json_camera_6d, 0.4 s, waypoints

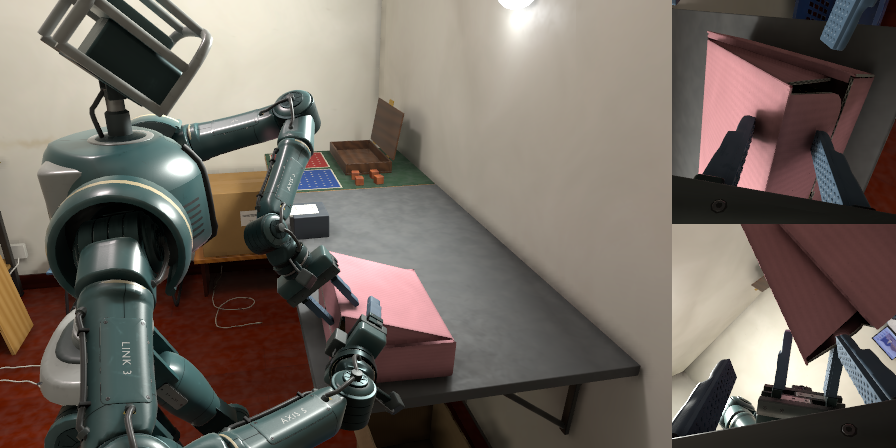R 39 174 875, 10 -29 95, -51 81 30, 88. L 9 160 961, 62 69 38, -77 61 16, 50. Base. Camera 666, 0 -92 -40
{"right": {"position": [0.039, 0.174, 0.875], "rotation": [0.856, 0.513, 0.069, -0.508, 0.809, 0.295], "gripper": 0.088}, "left": {"position": [0.009, 0.160, 0.961], "rotation": [0.124, 0.389, -0.913, -0.773, 0.615, 0.158], "gripper": 0.050}, "base": [0.000, 0.000, 0.000]}

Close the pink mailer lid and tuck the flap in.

{"right": {"position": [0.040, 0.175, 0.875], "rotation": [0.855, 0.513, 0.070, -0.509, 0.808, 0.295], "gripper": 0.088}, "left": {"position": [0.007, 0.166, 0.963], "rotation": [0.114, 0.393, -0.912, -0.794, 0.588, 0.153], "gripper": 0.045}, "base": [0.000, 0.000, 0.000]}
